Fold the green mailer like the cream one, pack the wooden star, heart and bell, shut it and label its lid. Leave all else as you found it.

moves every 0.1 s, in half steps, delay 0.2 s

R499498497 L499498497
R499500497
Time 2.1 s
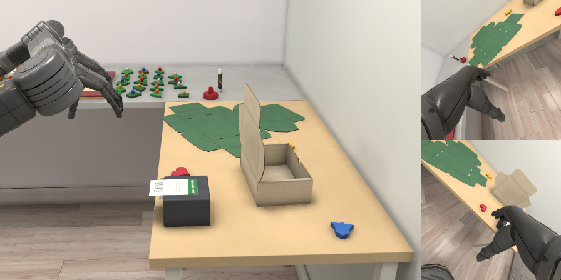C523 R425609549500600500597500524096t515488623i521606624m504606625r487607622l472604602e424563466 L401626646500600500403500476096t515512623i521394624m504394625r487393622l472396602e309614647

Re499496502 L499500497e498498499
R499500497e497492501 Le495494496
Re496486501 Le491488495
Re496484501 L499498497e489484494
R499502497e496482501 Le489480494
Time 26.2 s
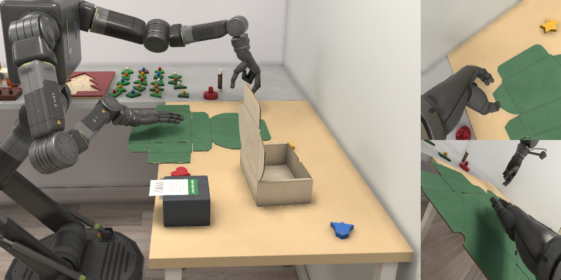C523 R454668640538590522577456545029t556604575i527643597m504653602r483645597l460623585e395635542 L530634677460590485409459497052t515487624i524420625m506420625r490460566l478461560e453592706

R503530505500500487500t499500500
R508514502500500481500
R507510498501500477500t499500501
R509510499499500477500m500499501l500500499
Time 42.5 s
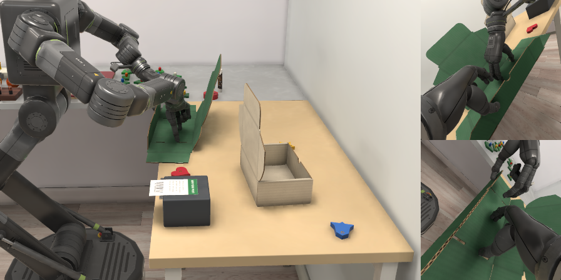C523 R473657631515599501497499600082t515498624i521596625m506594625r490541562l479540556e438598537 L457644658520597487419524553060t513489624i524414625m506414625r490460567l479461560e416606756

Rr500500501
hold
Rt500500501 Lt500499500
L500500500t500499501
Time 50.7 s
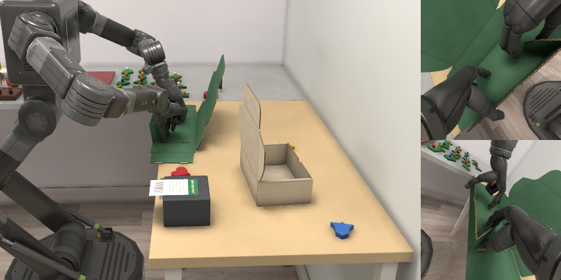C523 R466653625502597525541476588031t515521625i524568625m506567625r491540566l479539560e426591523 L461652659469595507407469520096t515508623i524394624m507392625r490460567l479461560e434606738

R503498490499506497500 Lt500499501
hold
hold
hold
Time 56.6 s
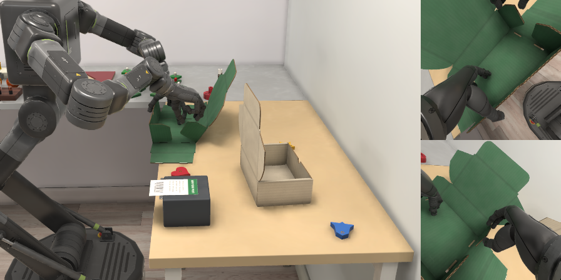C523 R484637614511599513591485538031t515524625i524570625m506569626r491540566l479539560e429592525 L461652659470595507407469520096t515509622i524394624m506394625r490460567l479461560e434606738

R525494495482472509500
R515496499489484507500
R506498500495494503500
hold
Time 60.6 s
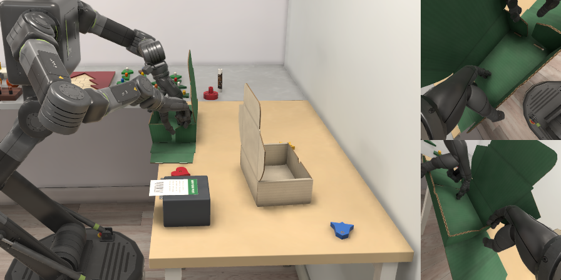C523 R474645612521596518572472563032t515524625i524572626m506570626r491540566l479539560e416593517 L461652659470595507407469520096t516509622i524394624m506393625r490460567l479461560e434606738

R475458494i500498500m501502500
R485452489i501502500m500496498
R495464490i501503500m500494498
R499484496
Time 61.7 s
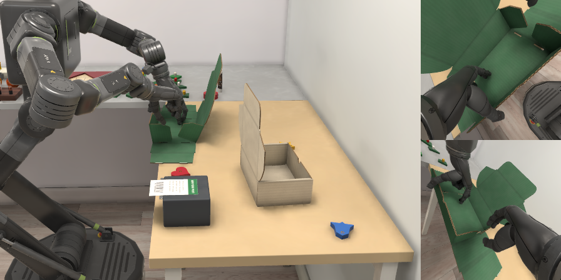C523 R468636610520596518572473563031t515524625i523570625m507570625r491540566l479539560e412588513 L461652659470595507407469520096t516509622i524394624m506394625r490460567l479461560e434606738

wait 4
Lt499499501
hold
hold
Ri501501500
Rt515506500i501512501m500505501r500500501
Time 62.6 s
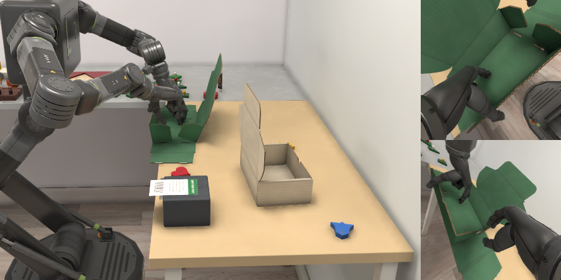C523 R468636610520596518572473563031t515524625i523570625m507570625r491540566l479539560e412588513 L461652659470595507407469520096t515510623i524394624m506393625r490460567l479461560e434606738

Rt539524493i502533497m500526504r499500517l500499504
Rt549544477i502554486m499557495r496527548l497508529
Rt535557462i502557474m498569479r493579545l487543544 Lt500498500
Rt502558456i501537477m498546479r493597513l480574525 Lm501498501
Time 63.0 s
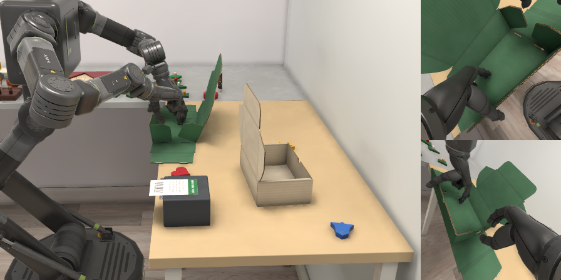C523 R468636610520596518572473563036t534531624i525585626m507580628r490539571l479538561e412588513 L461652659470595507407469520096t515510623i524394624m506393625r490460567l479461560e434606738

Rt490537470i500516486r496573482l485572494
Rt491516486i500504495m499510491r499531481l495538484
Rt493506497r500510491l500511491
R501500503500498500500m500505495r500504496l500504496 Lt500496501i500503501m501502501
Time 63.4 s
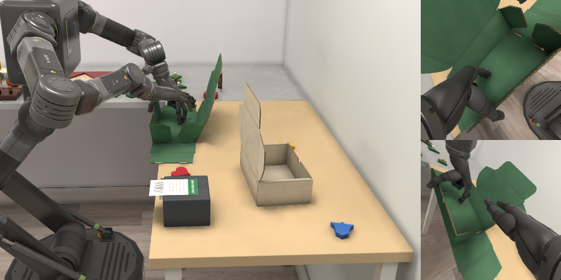C523 R468636610520596518572473563028t561600575i526640602m505647608r482639603l460614593e412588513 L461652659470595507407469520096t515509623i524394624m506394625r490460567l479461560e434606738

R503506509501488503500t496501501i500503496l500504497e508490501 Lt500497501i500502501m501501501
R507516517504474506500t498500501e518484504 L497516503t499496502i500503501m501503501
R512522523506466508500t499500500l500502498 L499518504m500504501
R513524525508462509500 L499518502t499493503m500502501
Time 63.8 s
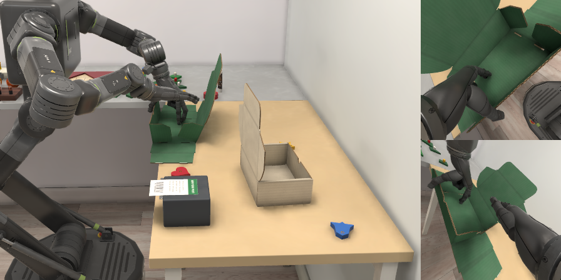C523 R468636611519596519570473567028t556604574i526640601m504653602r482645597l460622586e413587513 L461652659470595507407469520096t515508623i524396625m506394625r490460567l479461560e434606738

R513524525508462509500 L499518504t500494502
R511526525506462508500 L499518504t501490502m500502501r500500498l500500499
R512526523506462508500 Lt501489501i500501500m500503501r500500497l501500497
R514528523506462508500 Lr500500497
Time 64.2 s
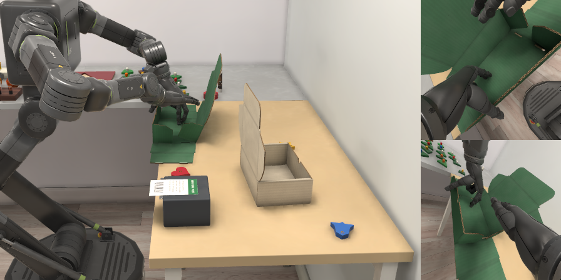C523 R470641615509596526555473579028t555604574i526640601m504654602r482645597l460623585e418584515 L462653659469595507407468520095t514507624i524399626m506397625r490460567l479461560e434606738

R514528521505462510500 Lr500500497l501500497
R510530522505460510500i501503496 Lt500495501i500497499m500501501r500500497l500500497
R508532520506460508500 Lt500497501i500495499r500500497
R507534519504460508500 Lt500498500i500494498m500500501r500499498l500499499
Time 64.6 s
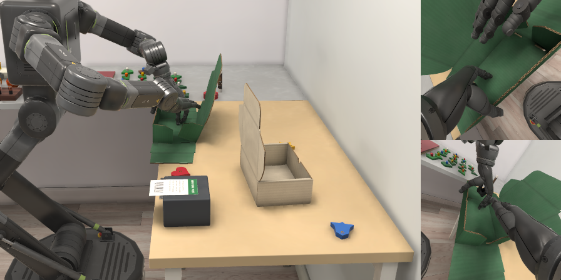C523 R472647619495595530533473590028t555604574i526640601m504654602r482645597l460623585e428587522 L462653659469595507407469520087t515502624i523404627m506398624r490460563l479461556e434606738

R504538514500466506500 Lt500498500m500499501
R498540508498472506500e524524535 Lt500498500i500497499r500499501l500499501
R489536503497482503500 Lt500499501r500500502l500500502
R481526500 Lr500500502
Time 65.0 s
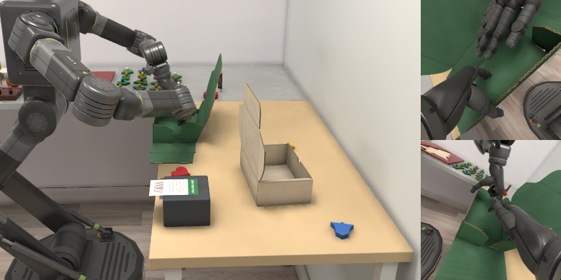C523 R472652622484594530514472595028t555604574i527640601m504654602r482645597l460623585e432594528 L462653659469595507407469520090t515504624i523399626m506398624r490459560l479460555e434607738

R477520499494502500500 Lt500499501m500498501r500500502l500501502
R477518499490510499500
R477516501485514500500 Lr500500502
R477516501485516501500 Lt500494501m500499501r500500501
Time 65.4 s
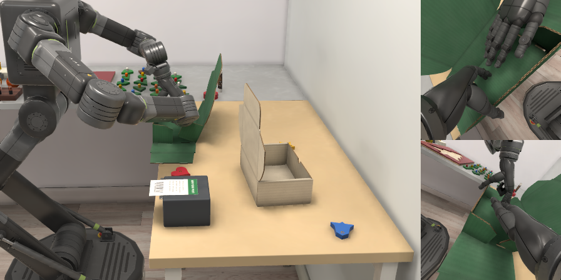C523 R469658622480594527507474596028t555604574i527640601m504654602r482645597l460623585e433596530 L462653659469595507407468520094t515507624i523397625m506398624r490459563l479460557e434606738

R483510501489512503500 Lt500493501i500501500m500500501r500500499l501500499
Lr500500498l501499498
R499502502 Lt500496501
R499502502500500500500 Lm500499502
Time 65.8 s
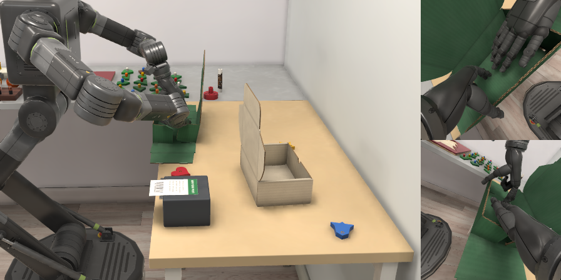C523 R465661622482596520516483597028t555604574i527640601m504654602r482645597l460623585e432593529 L462653659469595507407468520093t515505624i523397625m506398624r490459564l479461558e434606738

Lt500498500i500499500
Ll500500501
R502500501499500502500 Lr499500501
R497504501495502503500 Lm500498501l500501502
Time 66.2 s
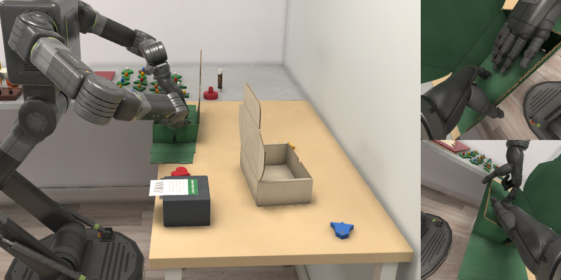C523 R465661622483597519516483597028t555604574i527640601m504654602r482645597l460623585e432593528 L462653659469595507407469520093t515505624i523397625m506398624r491459562l479460556e434606738

R492508499488504505500 Lt500499501r500500502
R486510498486506506500
R486512498483508507500i500503496e517478507
Re515482507 Lt500496501
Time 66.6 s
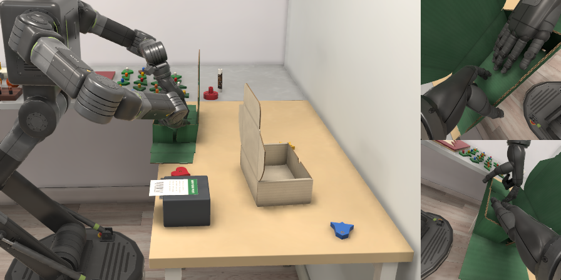C523 R464662621482597515518488598028t555604574i527640601m504654602r482645597l460623585e434591529 L462653659469595507407469520094t515506624i523396625m506398624r490460564l479461558e434606738

Rt502500500 Lt500493501i500502501m500500501r500500499
Lt500492501m500501501r500500498l500499498
R500502500499500502500t499500500 Lr500500497
Ll500499498
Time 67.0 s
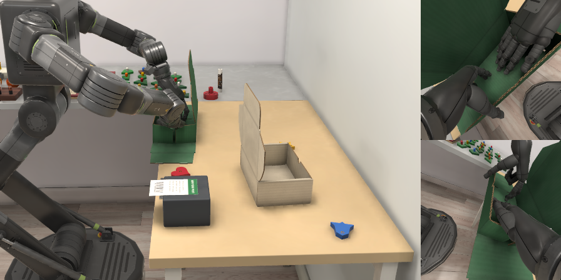C523 R462663621480598510522495597028t556604574i526640601m504654602r482645597l460623585e435588529 L462653659469595507407469520094t515506624i523397625m506398624r490460564l479461558e434606738

Lt500497501i500499500m500500502r500499498l500500498
Rt501500500 Lt500498501l501500499
R500504500497498503500t502500500 L494514504t500498500i500498499m500499501r500500501l501500501
R499504497495498503500 L494512504
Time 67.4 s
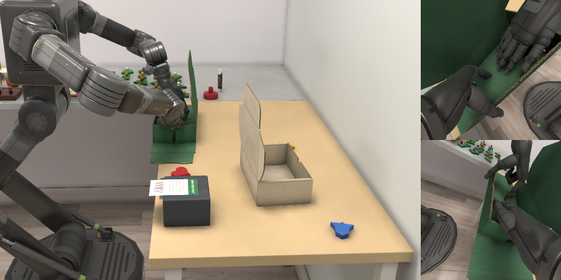C523 R462663621480598509522495597028t555604574i526640601m504654602r482645597l460623585e435588529 L462653659469595507407469520091t515504624i523399626m506398624r490459561l478460555e434606738

R494502492495496503500t499500500 L488508498502498507500t500496501i500499500m500500501
R488498486499494502500 L480504491502496507500
R485500482499494502500t498501500r500499501 L471508484500494506500t500499500m500500501
R483504482499494502500 L468512481500494506500t500498500
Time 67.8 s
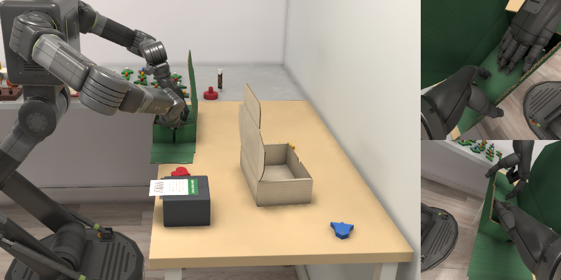C523 R462663620480598506520498598028t556604574i526640601m504654601r482646596l460623585e435587529 L462653659469595507407468519092t515503625i523397625m506396624r490459562l479460556e434607737

R487508487497494501500 L473512487500496506500t500495501i500502501m501503502
R490510493493496502500 L481512494t500504499i500503500m502505501r500500502l500500502
Rt501499501 Lm503506502
R496508499495498503500t501499501 Lt500506499m503507502
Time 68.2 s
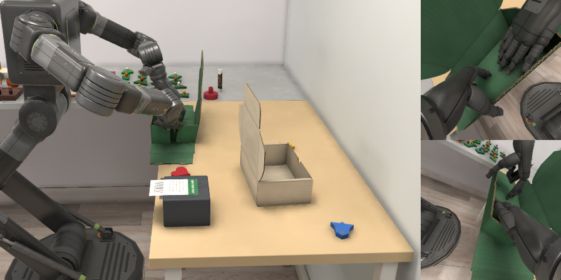C523 R460663617479598505517498599028t554605574i526640601m504655601r482646596l460623585e434587528 L458653656469595506406468515088t515500625i523399626m504395624r490459562l479460556e435608735

Rr500498503 Li500501499m503507502r500500502l500501501
Rr500497504 Li500501499m503507502
Rt502499500m500497503 Li501495498l500501501
hold
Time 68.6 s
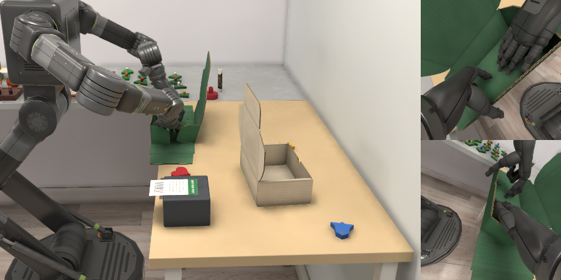C523 R460663617479598504517499599029t554604575i526641601m505655600r482647595l460623585e434587528 L458653656469595506406468515090t515506624i523405627m506398624r490459565l479460558e435608735

Rm500496504
Rt502499500 Lm501504502
R494508498
R494506498t501500500m499496504 L491508501i500500499
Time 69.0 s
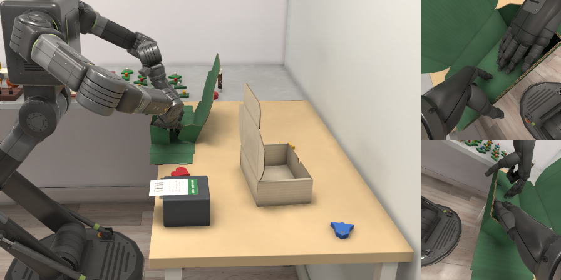C523 R460663617479598504517499599029t555604575i526641601m505655600r482647596l460623585e434587528 L458653656468595506407468516089t515507624i523405627m507401625r490459566l479461559e435608735

R496504499m499496505r500496504 L493506502i500495498
R494502498t502500500 L491504501m500502502
R493504496r500496505 L487504500
R491504495t503499499m500496505r500496505 L484506499i500500499m500501501
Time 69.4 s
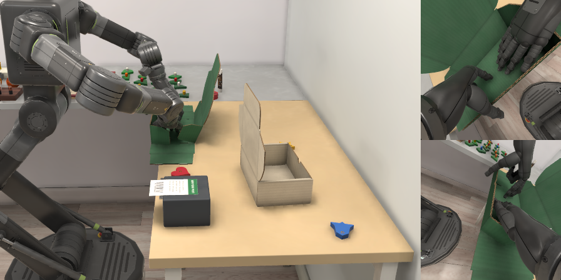C523 R460663617479598504517499599028t555604575i526641601m504654600r482646596l460623585e434587528 L458653656468595506407468516088t515507624i523406628m507402625r490459566l479461559e435608735

R489504494t501500500 L482506498i501496498
Rm500495505r501495505 Li500500499
Rr501496504 L489506501i501493498m500500501
Rt501500500m500496505r501496504
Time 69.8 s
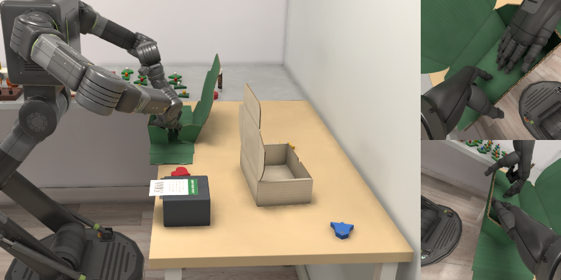C523 R458663616479598504517499599029t557603574i526641601m504654602r482645597l460623585e434587527 L456652655467594506407467516088t515507624i523407628m507402626r490459566l479461559e435609734

Rt499500500m500496505
Rt499500500 Lm499500500
Rt498501500m500497504 L495508503i500500499
R499500497t501500500 L497512501i500495498
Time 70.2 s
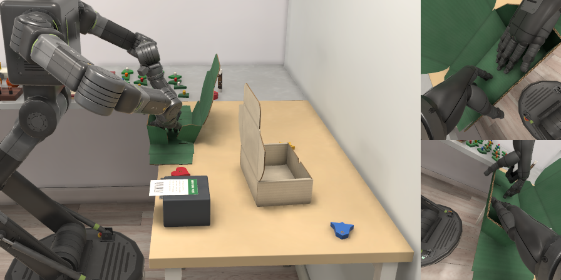C523 R458663616479598504517499599029t557603574i526641601m504654602r482645597l460623585e434587527 L456652655467594506407467516089t515507624i523405627m507401626r490459566l479461559e435609734

R501490498t499501500m500497503r501496505 L499514502
R504478499t501500500m500496504 Lm500499500
R508468501502498501500r500497503 Li500500499m500497500
R517464507515494499500m500499500r500501498 Lt500497501i501495498
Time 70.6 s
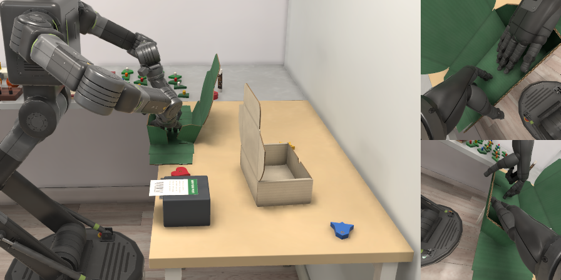C523 R459661616478598503516500599027t557604574i526641601m504650606r483642601l460623585e434586527 L456653655468594506407467516089t515508624i523405627m506403625r490459566l479461559e435609734

R526464510529490495500m500504496r499503496 L497510503i501494498m500499501
R543470510537486495500t498500500m500505494r499504496 L499510504i501495498
R555480505535484496500 L501512503t500497501i500495498m500501501
R554502503526486498500t499500500m500504496 Li500496498
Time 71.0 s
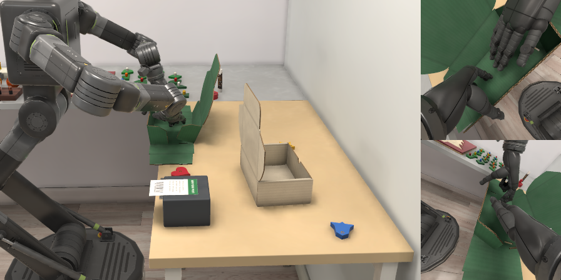C523 R463655618480597517511485598026t556604574i526641600m504649607r482644598l460623585e431588526 L456653655468594506407467516089t515508624i523405627m506403625r490459566l479461559e435609734

R537518502513488498500 L501512503t500498501i500499498m500502501
R510524501 L501512503t501495501i500492498m500501500
R491520503498498499500m500503496e501502503 L501514503t501490502i500493498m500503500r500500498l500499499
R475518505494506500500 Lt501489502m500503500r500500497l501500497
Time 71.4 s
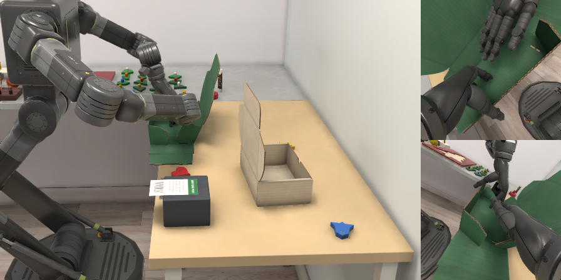C523 R471656618479594527503473596027t555604574i526641600m504651605r482645597l460623585e432594529 L457653655468594505407467516090t514510624i523406627m506405626r490459566l479461559e435609734

R475516507487512500500m500503496 Lt501491502i500494499m500504500l501499497
R475516507481514500500 L499514504t501492501i501495499r499500497
R477516507479514501500 Lm500502500r499500497l500500498
R480516504479512501500
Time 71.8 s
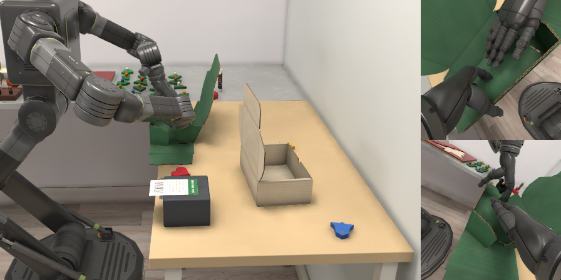C523 R466660619481596521508480598028t555604574i526641600m504652604r482645597l460623585e432593528 L457653655468595505407467517078t515501625i523407628m506409625r490459562l479460556e435609734

R483516501481510500500 Lt500496500i500496499m500502500r500499497l500500498
R490514499484506497500m500502498
R494510498488504498500m500503497
R498506499 Lt500496500i500497499m500502500r500499498l500499499
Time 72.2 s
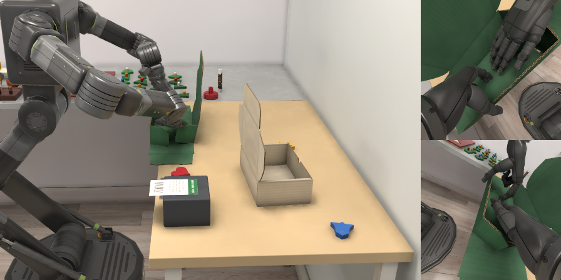C523 R463663619483598510515493599028t555604574i526641600m504652604r482645597l460623585e434588528 L457653655468595505407468517073t515497625i523407627m506411625r490459559l479460554e435609734

R499502502497500501500m500502497
R499502502m500502497 Ll500499499
Lt501499500i500498499
Rm500502498 Lt500501500i501497499r500500502l501500501
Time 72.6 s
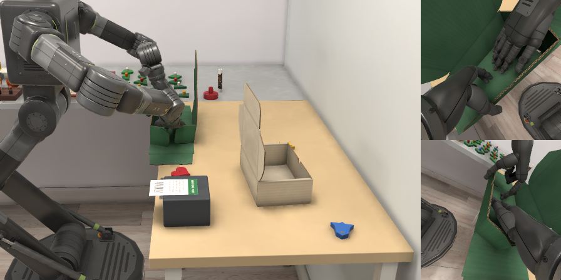C523 R462663618484598507516496599028t555604574i526641600m504653603r482645597l460623585e435588529 L458653655468595505407468517071t515496625i523408627m506413625r490458557l478459553e435609734

R502500507508500501500m500501499e498504499 Lm500499500r500501503l501501502
R503496516521502499500m500502497 Lt500501500i500496499r500501504l501501503
R503496522530504497500 Lt500501500r500501503l500501503
R503494524532506498500 Lr500501503
